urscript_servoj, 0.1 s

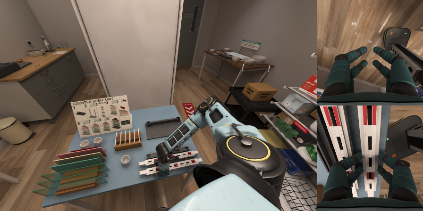R joints 67 56 -124 112 -132 50 105, 297 -240 775, 0 0 -100, -88 48 0, 26, tips 19 -21 130, 19 22 131, -19 22 131, -19 -21 131. L joints 95 132 -84 130 -86 100 -93, 205 500 1109, 0 0 -100, 0 -100 0, 12, tips 19 15 131, 19 -14 131, -19 -14 131, -19 14 131. Torso joints 801. Base. Head -40 40. Camera 117 -54 1511, 59 -49 -64, -64 -77 0
servoj([1.1615, 0.9741, -2.1663, 1.9597, -2.2971, 0.8724, 1.8394]) # right
rq_move(195) # right
set_thumb([0.019, -0.021, 0.130]) # right
set_index([0.019, 0.022, 0.131]) # right
set_middle([-0.019, 0.022, 0.131]) # right
set_ring([-0.019, -0.021, 0.131]) # right
servoj([1.6576, 2.3117, -1.4680, 2.2611, -1.5074, 1.7392, -1.6153]) # left
rq_move(227) # left
set_thumb([0.019, 0.015, 0.131]) # left
set_index([0.019, -0.014, 0.131]) # left
set_middle([-0.019, -0.014, 0.131]) # left
set_ring([-0.019, 0.014, 0.131]) # left
set_torso([0.801])
set_base([0.000, 0.000, 0.0000])
set_head([-0.6973, 0.6976])

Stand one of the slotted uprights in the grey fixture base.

servoj([1.2458, 1.0675, -2.1490, 2.0763, -2.2363, 0.9518, 1.7820]) # right
rq_move(229) # right
set_thumb([0.019, 0.001, 0.121]) # right
set_index([0.019, -0.013, 0.113]) # right
set_middle([-0.019, -0.013, 0.113]) # right
set_ring([-0.019, 0.011, 0.114]) # right
servoj([1.6576, 2.3127, -1.4686, 2.2612, -1.5078, 1.7384, -1.6162]) # left
rq_move(226) # left
set_ring([-0.019, 0.015, 0.131]) # left
set_base([0.000, 0.000, -0.0001])
